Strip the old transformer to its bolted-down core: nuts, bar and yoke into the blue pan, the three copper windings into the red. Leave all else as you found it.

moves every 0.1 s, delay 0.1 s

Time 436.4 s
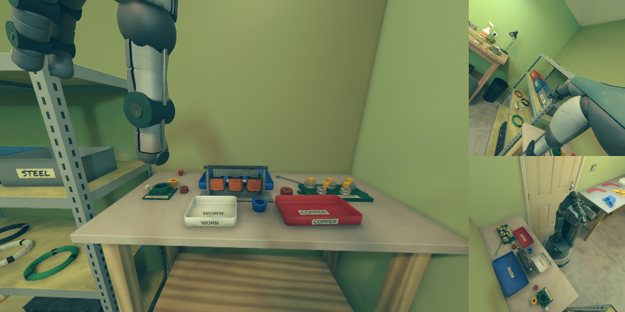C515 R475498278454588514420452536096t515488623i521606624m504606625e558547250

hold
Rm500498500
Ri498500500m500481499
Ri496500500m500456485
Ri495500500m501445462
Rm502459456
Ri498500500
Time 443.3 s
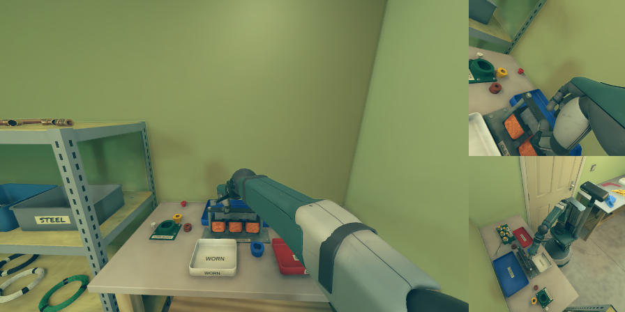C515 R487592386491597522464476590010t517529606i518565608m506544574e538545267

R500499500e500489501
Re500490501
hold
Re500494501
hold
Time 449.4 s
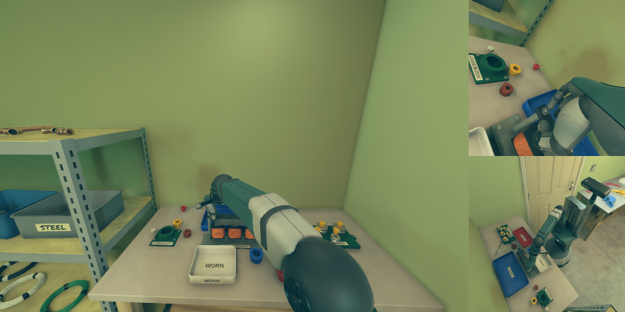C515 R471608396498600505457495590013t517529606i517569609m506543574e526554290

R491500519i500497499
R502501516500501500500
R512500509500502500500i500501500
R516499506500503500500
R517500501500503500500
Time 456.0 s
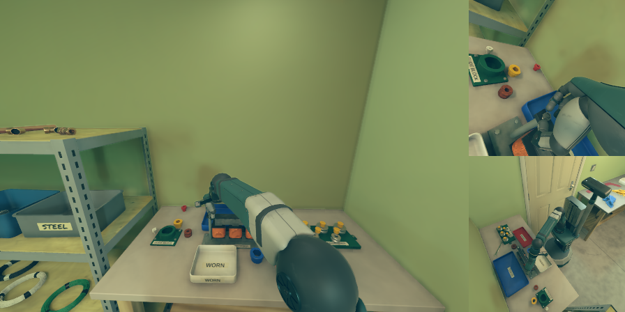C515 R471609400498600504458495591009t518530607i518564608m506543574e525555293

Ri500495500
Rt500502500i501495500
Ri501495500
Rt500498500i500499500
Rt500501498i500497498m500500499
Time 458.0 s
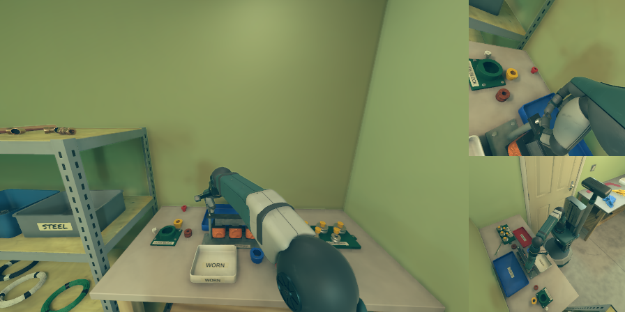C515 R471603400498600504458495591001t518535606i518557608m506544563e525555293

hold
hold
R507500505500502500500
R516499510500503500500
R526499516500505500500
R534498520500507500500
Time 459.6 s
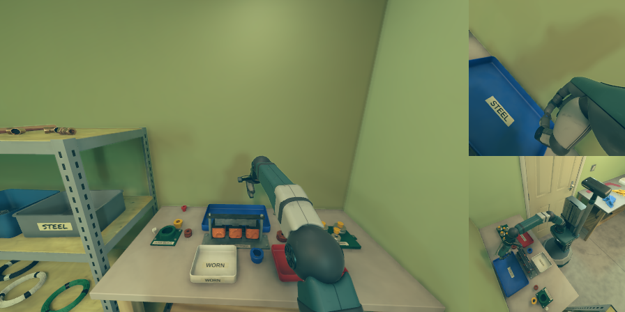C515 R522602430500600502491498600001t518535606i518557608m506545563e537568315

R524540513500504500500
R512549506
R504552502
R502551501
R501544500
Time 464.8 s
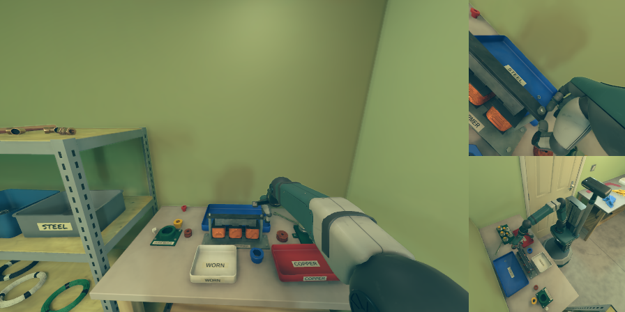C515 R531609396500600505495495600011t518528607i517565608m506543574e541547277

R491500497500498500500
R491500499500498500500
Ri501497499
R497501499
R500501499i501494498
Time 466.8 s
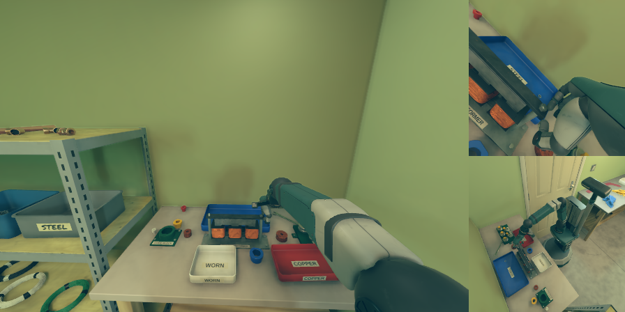C516 R528609395499600505493495600012t517529606i517569609m506544574e540547275

R486501509i501494499
R496500521
R505501518500501500500i500499500
R512500508500502500500
R516499501500503500500i500501500
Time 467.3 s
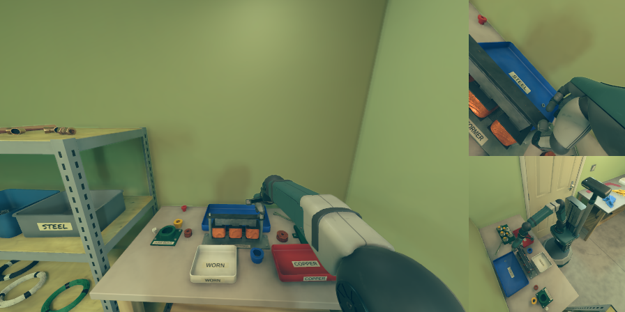C516 R526609401500600505491495600010t519529606i518564608m506544574e540549282

R516500500500503500500t496500500
R514501490t495501500
R508502481t494503499
R495500482500499500500t497501499
R486498491500498500500
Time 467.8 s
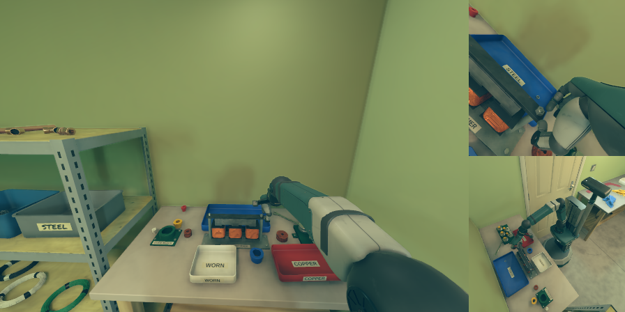C515 R531609395500600505495495600011t519529607i518565608m506544574e541547276

R483500498499497500500t499500500
R480501500499496500500i501495498
R486501510500497500500i501493498
R495500521
R505501518500501500500i500499500
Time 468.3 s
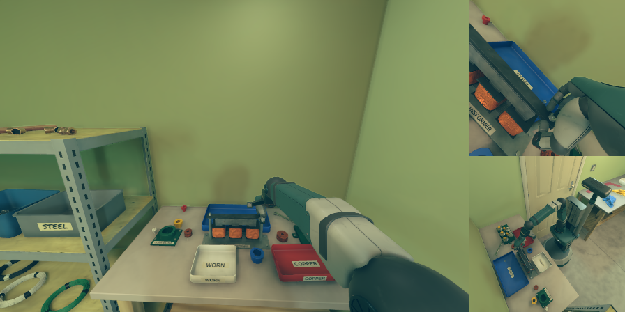C515 R524609398499600505490495599010t517529606i518564607m506544574e540548281

R512500508500503500500i500501501
R516498501501503500500
R516500500500503500500i500501500
R512500490500502500500
R505501481t496503498
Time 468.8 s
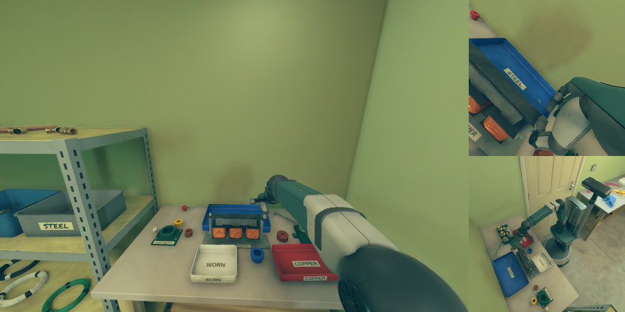C515 R531609400500600505495495600012t519527607i518565608m506544574e541548280

R493499481500498500500t499501499
R485499492500497500500
R487501498t501500500
R492501498i501494498
R497501498500499500500i501493498
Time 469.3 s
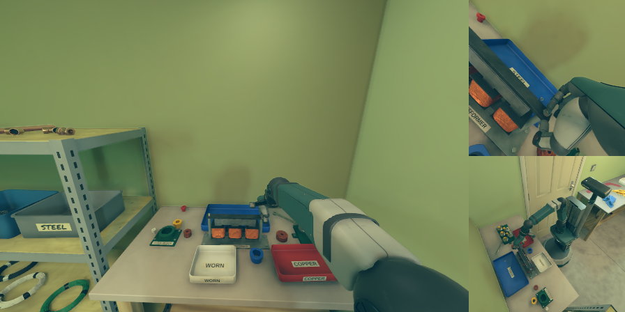C515 R527609395499600505493495600013t517529606i517570609m506544574e541547275

Ri501492497
Ri501491497
R496500498499499500500
R493499499500498500500i502491497
R494499510i502492497
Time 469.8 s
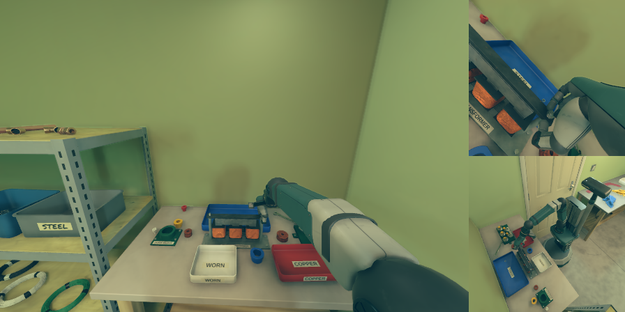C515 R526609394500600505491495599010t518529606i518564607m506544574e540547276

R498499521500500500500i500501500
R505501519499501500500i499504501
R512500508500503500500i499504502
R515499501501503500500
R516500499500503500500i500501501
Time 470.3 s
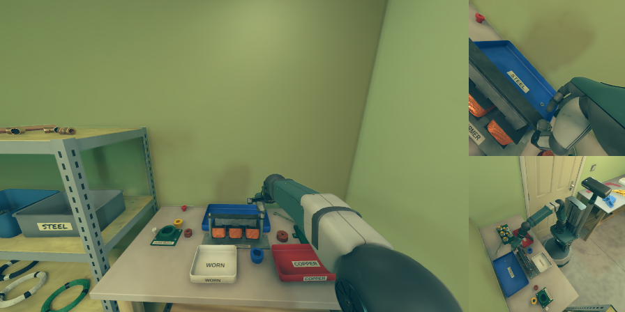C515 R528608401500600505493495600011t522528607i518564607m506544574e541549282

R513501490500502500500
R507501481t494503499
R495500482500499500500t497501500
R488499492500497500500t499500500
R484501498500496500500
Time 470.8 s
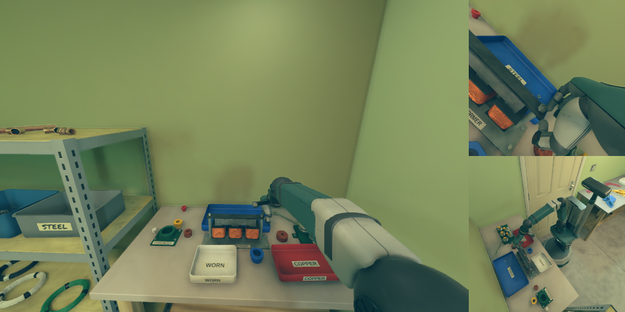C515 R530608395500600505494495600012t517529607i517568609m506544574e541547276

R482500499500496500500i501496498
R486501509i501494498
R494500521
R504501519499501500500i500499500
R512500508500503500500
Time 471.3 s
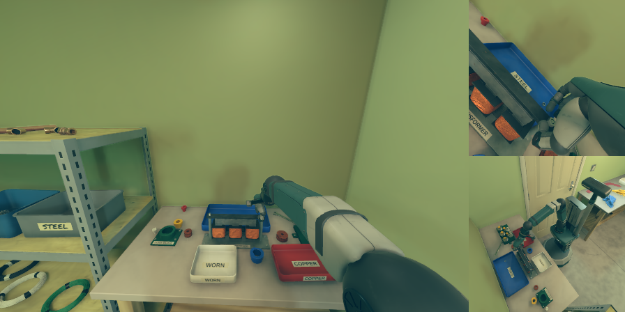C515 R525609400500600505490495599010t517529606i518564607m506544574e540549282

R516499501501503500500
R517500499500503500500i500501500
R513501490500502500500t495502499
R506501481t494503498
R493499481500498500500t498501499
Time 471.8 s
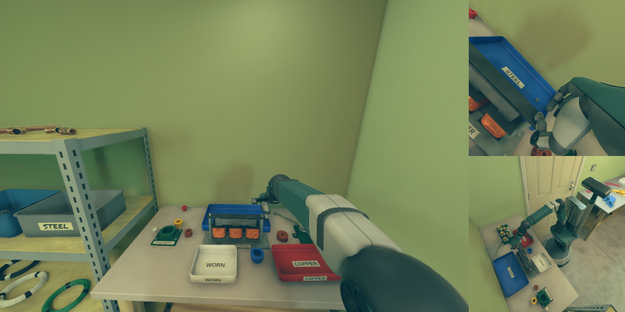C516 R531609398500600505495495600011t518528607i518565608m506544574e541548277

R485499491500497500500t499500500
R486501499t501500501
Ri501494498
R497501498500499500500t501500500i501493498
R499501498i501492498
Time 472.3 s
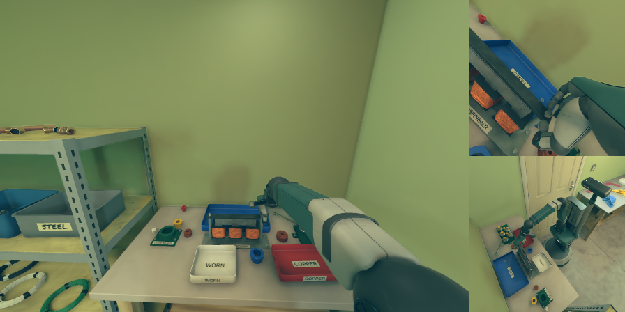C515 R527608395499600505492495600013t517529607i517570609m506544574e541547276

hold
R500501498i501491497
Ri501492497
R502501503
R501503510
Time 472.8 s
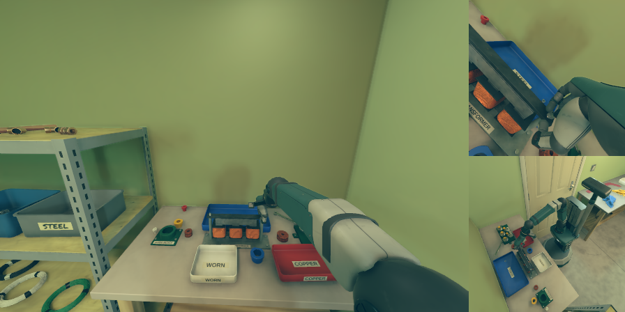C515 R527608395500600505491495599009t518529606i518562606m506544574e541547276

R502503513i500499500
R503502509i499502501
R504500502500501500500i499504501
R503501499i499504502
R502501499i500504501
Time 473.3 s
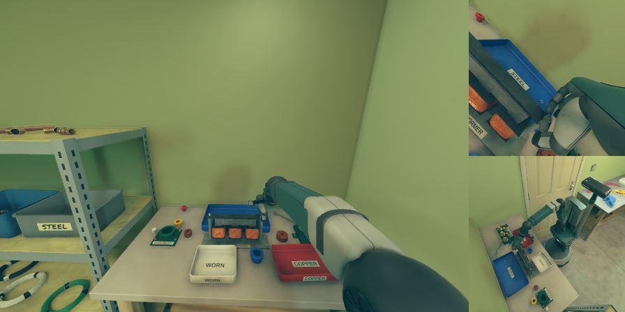C515 R528609398500600505492495600009t518529606i518562606m507544574e540548279

Ri500502501
hold
R501500500
hold
Rt500505500i500495500
R500501500
Ri500495500
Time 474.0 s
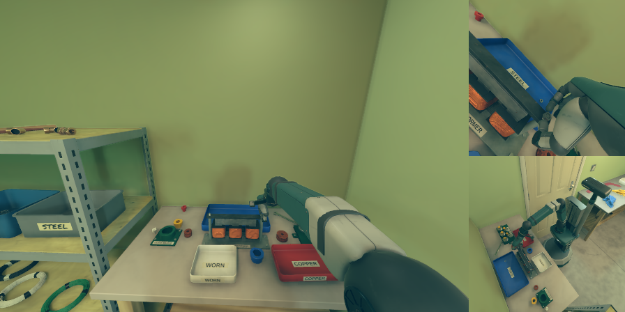C515 R528609398500600505493495600007t518531606i518563608m507544574e540548279

Rt500502500i501495500
Ri501495500
Rt500498499i500499499
Rt500502498i500497497m500500498
Rt501506496i501494495m500500497
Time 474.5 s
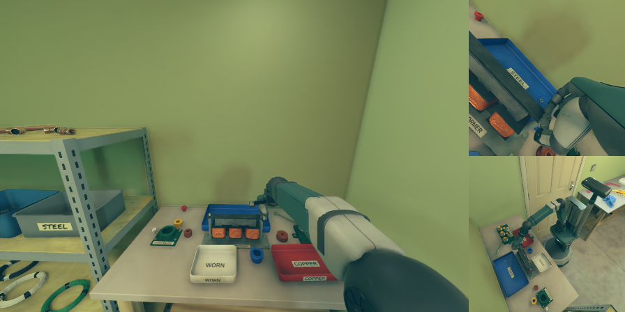C515 R528610398500600505493495600004t518532606i518558608m507544574e540548279

Rt501507497i502492496m500500497
Rt501507497i502491497m500500497
R500499500m500500497
R500498499t501508497m500500497
R500497499m500500497
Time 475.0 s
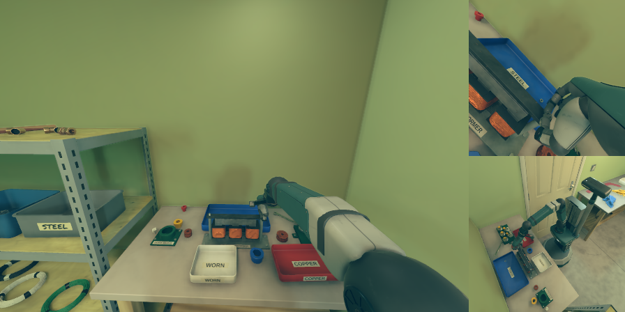C515 R528610398500600505493495600001t518535605i520557608m507544569e540548279

R500497500i500491495m500500497
R500496500
R500495500i501491495m500500497
R500493499
R500492500
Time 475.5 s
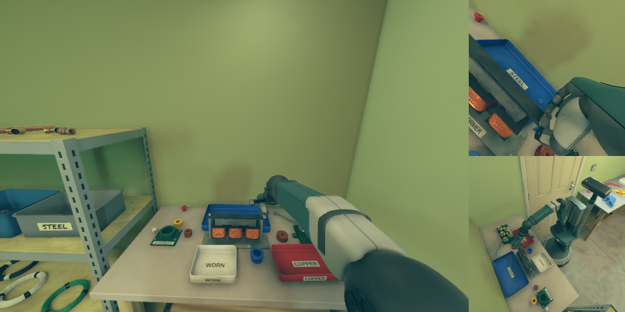C515 R528607398500600505493495600001t518535606i518557608m507544565e540548279

R500492500m500501498
R501492500
R501493500
R500496500
hold
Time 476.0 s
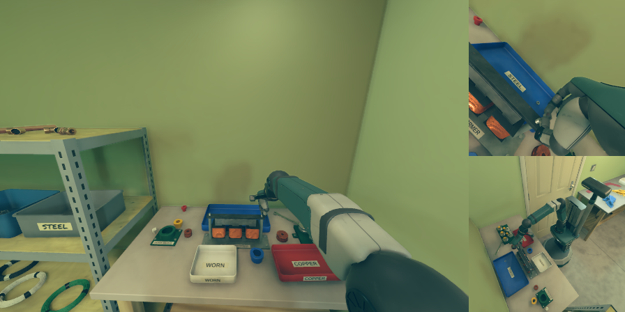C515 R528604398500600505493495600001t518535606i518557608m507545563e541548278

hold
hold
R502500509
R504499519499501500500
R507498532499502500500
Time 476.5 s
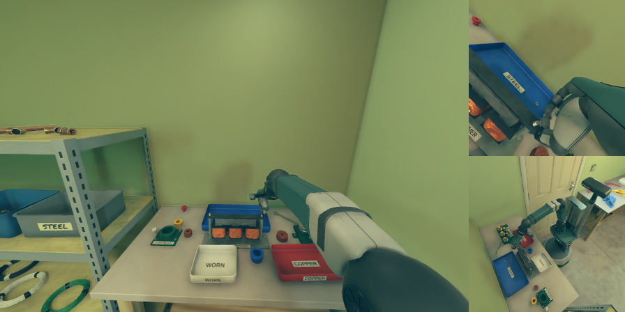C515 R529603402500600505493495600001t518535606i518557608m507545563e540549282

R510497541499502500500
R512497548499503500500
R512499552499503500500
R512509550
R511522545500502500500
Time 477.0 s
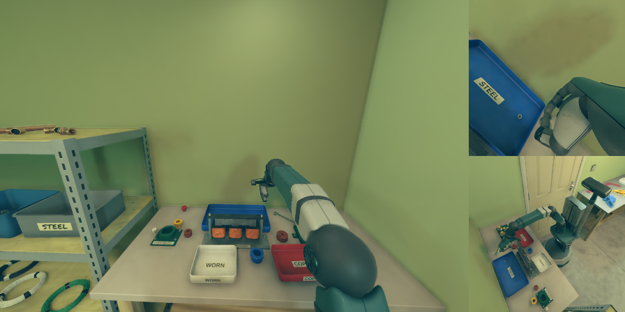C515 R534604426500600502497498600001t518535606i518557608m507545563e541563308

R507536530
R504548515
R502552505
R501552501
R500547500
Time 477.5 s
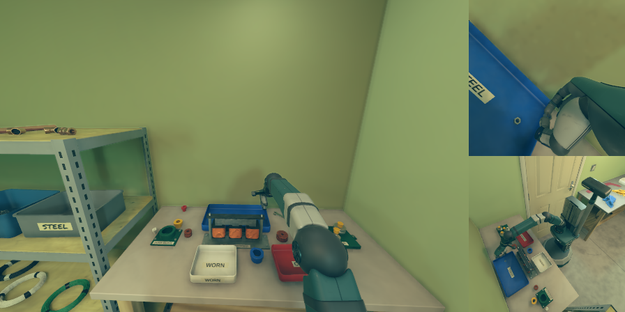C515 R536628435500600502499498600001t518535606i518557608m507545563e541570317

R500537499
R500526500
R500517500
R500509500
hold
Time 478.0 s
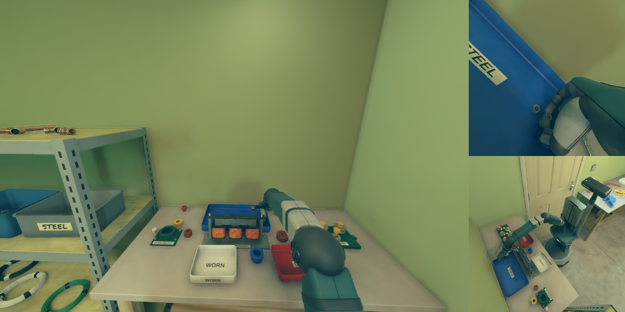C515 R536641435500600502499498600001t518535606i518557608m507545563e541571318

hold
hold
Rt501504499i501495498
Rt500501500i500499500
Rt500498501i500502500
Rt500496500i500504499
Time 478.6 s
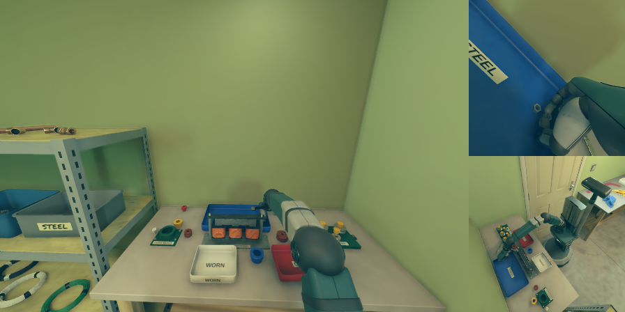C515 R536641435500600502499498600003t518534606i518558609m507545563e541571318

Rt499494499i499507499m500499503
Rt499494500i499507499m500499507
Rt500498500i499504500m500499508
Ri500501500m500500506
Rm500500505
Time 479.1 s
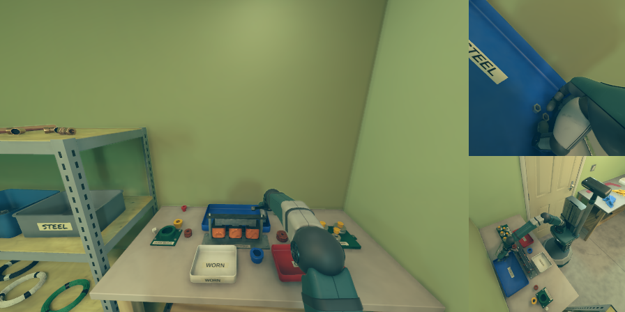C515 R536641435500600502499498600012t517528606i517566608m507543571e541571318

Rt500501500
hold
hold
R500493500
R500486500
R500479499m500500501
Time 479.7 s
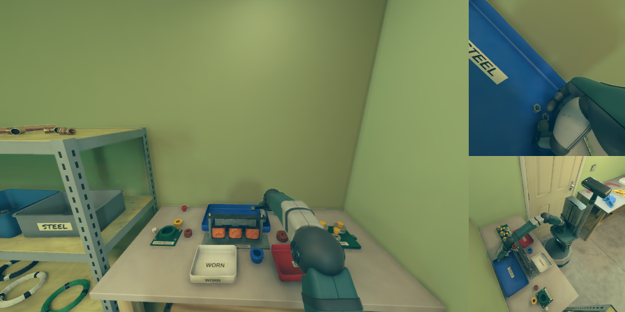C515 R536639435500600502499498600011t517529606i518565607m507543574e541571318

R500475500
R500471500
R500471500
R500476500
R500484500
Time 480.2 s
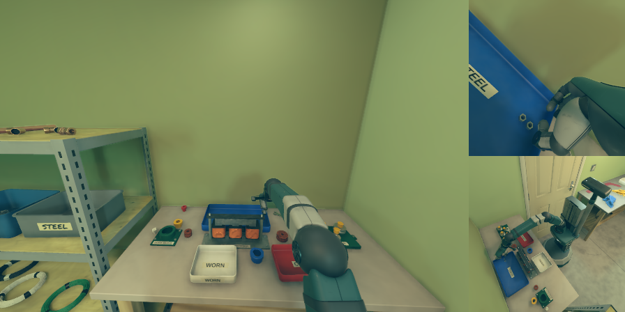C515 R536625435500600502499498600010t517529606i518565607m507543574e541570316

R500492500
hold
hold
hold
Rt500499501i500501502
Rt501494508i499509511m499501511
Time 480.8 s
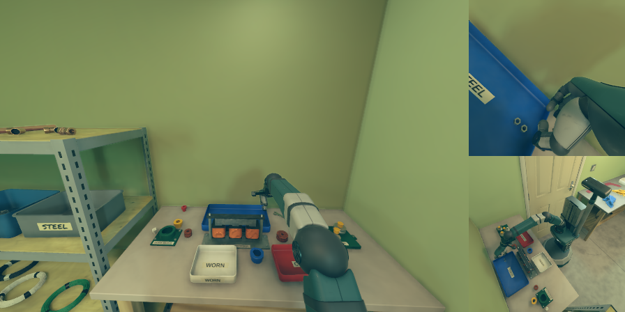C515 R536622435500600502499498600011t517529606i518566608m507543574e541569316

Rt500480517i500524517m498511532
Rt500467516i502532514m498540547
Rt498468508i504526505m498559537
Rt499479501i504513500m500551518
Rt498491499i502507499m500524502
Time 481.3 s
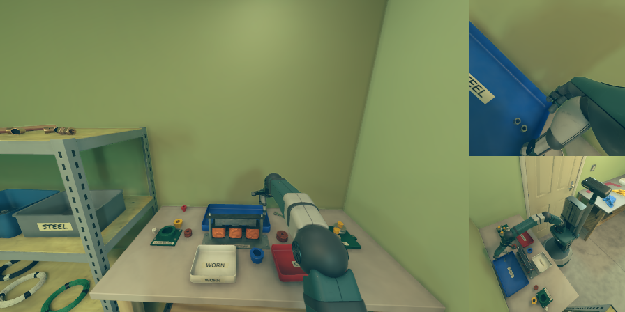C515 R536622435500600502499498600092t517492624i520602625m504597626e541569316

Rt499496499m500510499
hold
R501499500t499505501i500497501m500496500
R501493500t499516501i500488500m500487500
R500485500i500489500
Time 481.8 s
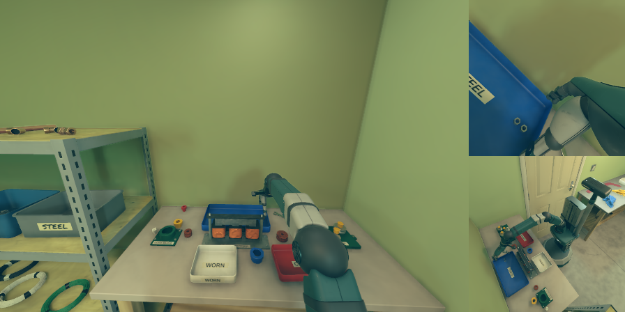C515 R537621435500600502499498600090t515495624i521599626m504599625e542569316

R500473500t500512500i500490499m500488500
R500463499t500511500i501490500m500488500
R496457496t500513500i500488500m500488500
R491455491t500512500i500488500m500488500
R481465481499499502500t500509500i500489500m500489500
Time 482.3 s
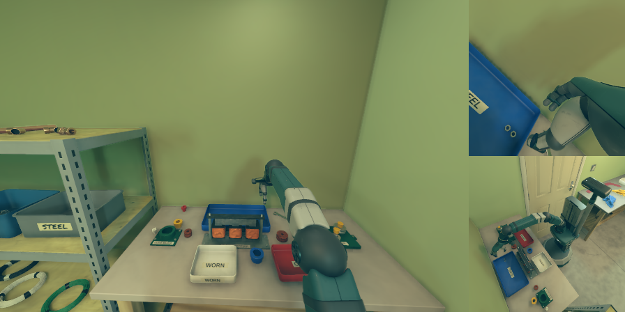C515 R535602433500600502499498600050t515515625i521580625m504580625e541570316

R470480471499498502500t500502500i500498500m500499500
R464492465499497503500i500498500m500498500
R462498463499497503500t500502500i500497500m500498500
R462501463499497503500t501509498i500492499m500495499
R462501464499497503500t500502500i500499500m500499500
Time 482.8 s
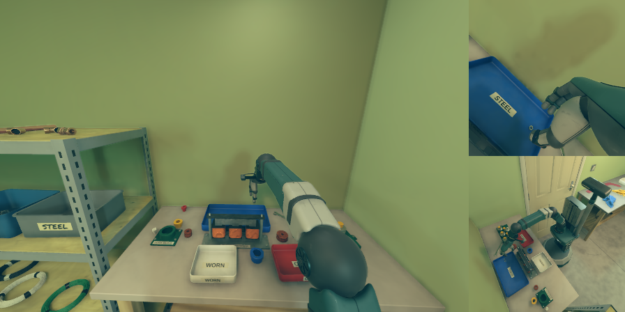C515 R517597415495600501494499600037t515521624i521572625m504574625e537557299

R462501464499497503500i500501500m500499500
R462503464499496503500
R469512471499497502500t500499500
R478521480499498502500
R488524490499499501500
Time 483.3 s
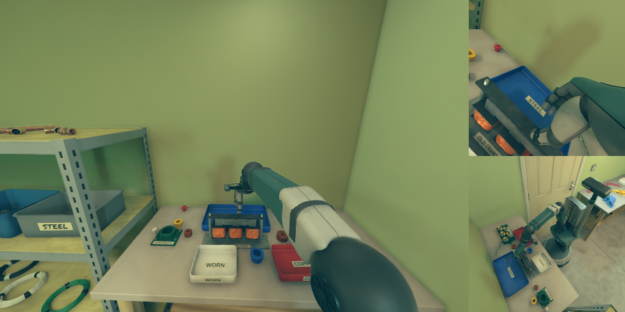C515 R500602400490599499488499599037t515521624i521573625m504573625e535550286

R494520496
R498511499
hold
R500500500
R500500500
Rt500504500i500497500m500497500
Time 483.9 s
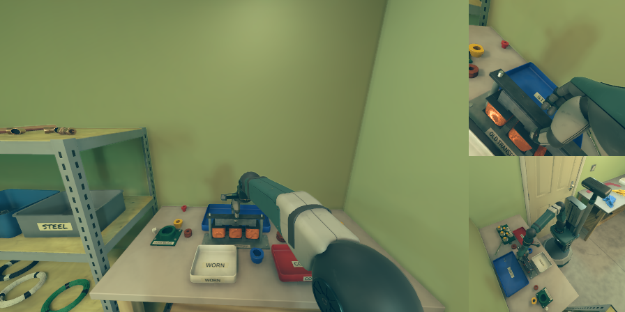C515 R499608398490599499488500599037t515521624i521573625m504573625e534550285

Rt500505500i500495500m500496500
Rm500496500
Rt500504500i500495500m500496500
Rt500504500i500495500m500496500
Rt500504500i501500500m500496500
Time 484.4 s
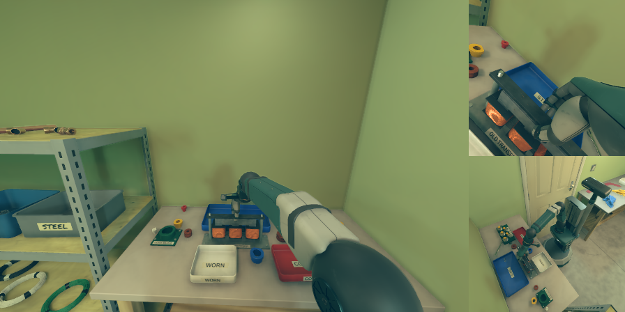C515 R499608398490599499488500599026t515527624i521568626m504567625e534550285

Rt500504500i500501500m500495500
Rt500504500m500501500
Rt500501500i500498500m500499500
Rt500505498i500494499m500498499
Rm500497499
R500500500t500507498i500493499m500496499
R500499500t500508498
R500498500t500509498i499493498m500496499
Rt500510498i499493498
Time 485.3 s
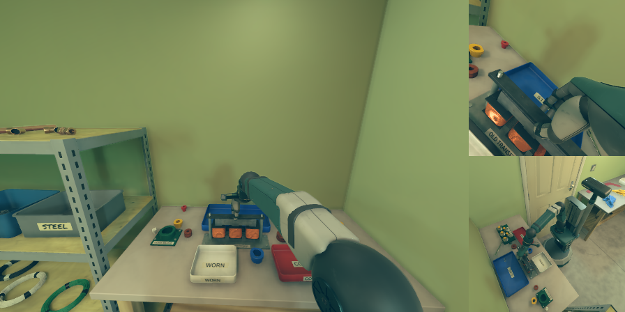C515 R499607398490599499488500599020t516530624i521566626m504564625e534550285

R500497499t501511497i499492498m500496499
R500496499t501513497i500491498
R500495500
R500493500t501515496i500489497m500495498
R500492500t501516495i499488496m500493498
R500490499t501517494i499487496
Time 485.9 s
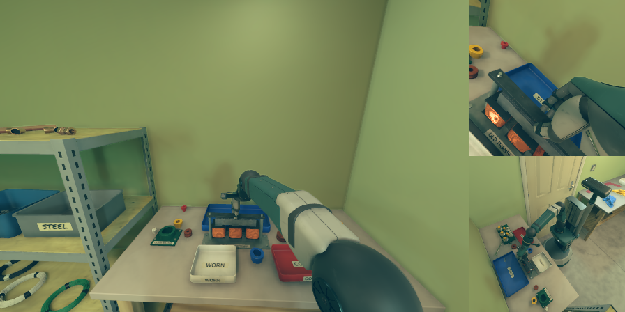C515 R499606398490599499488500599019t516531624i521566626m504564625e534550285

R500487499
R500486499
R500488500
R500490500
R500493500
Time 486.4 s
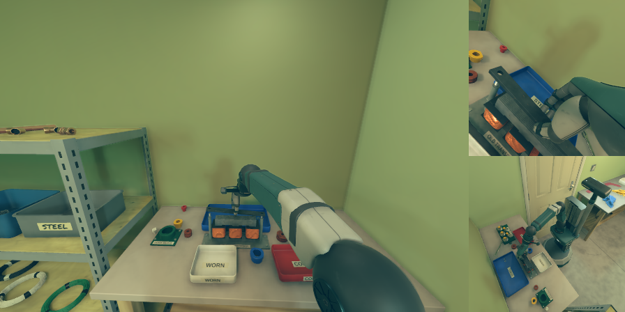C515 R499600398490599499488500599019t515531624i521566626m504564626e534550285

hold
hold
hold
R499499509
R498498519
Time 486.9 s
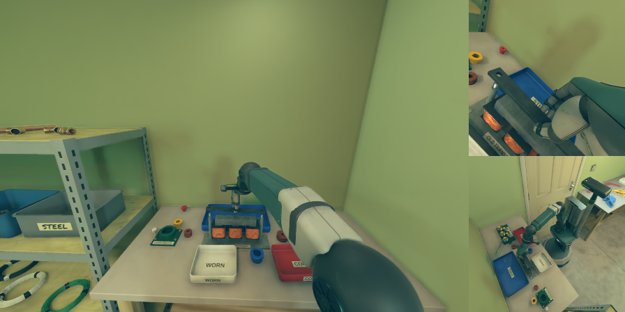C515 R499599399490599499488500599019t515531624i521565626m504564626e534551287

R496499533501501500500
R495498542503501501500
R494500549503501501500
R494502553503501501500
R494512551
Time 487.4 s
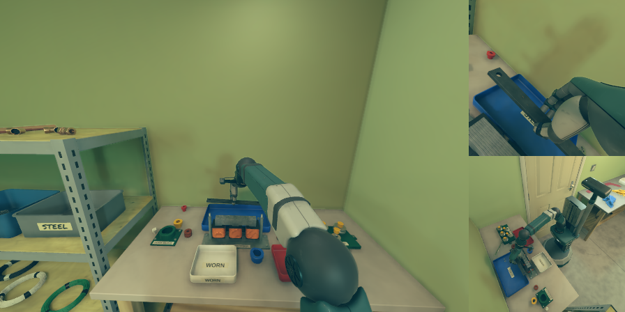C515 R496599419489599501489497599019t515531624i521565626m504564626e529564308

R494524544503501501500
R496538530
R498547517
R500550507
R500549501
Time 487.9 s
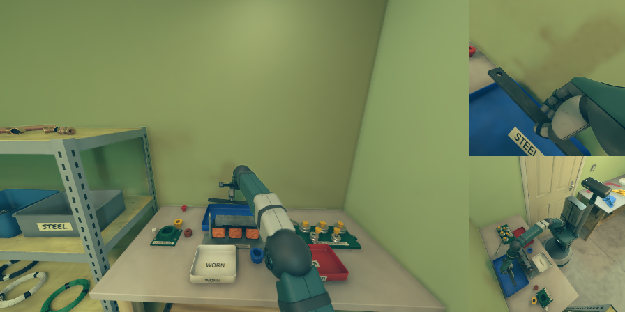C515 R494618437488599504490495599019t515531624i521565626m504564626e527576320

R501539499
R501529499
R501519499
R500512499
Rt502517495m501493497
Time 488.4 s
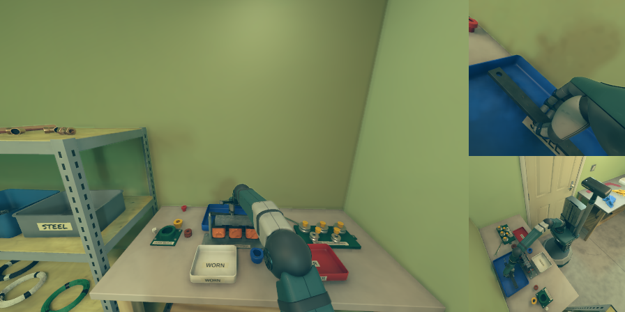C515 R494636437488599504491494599019t515531624i521565626m504564626e527576320

R500500500
hold
hold
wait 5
Rt501509498i500494499m500497499
Rt501500500i500499500m500499500
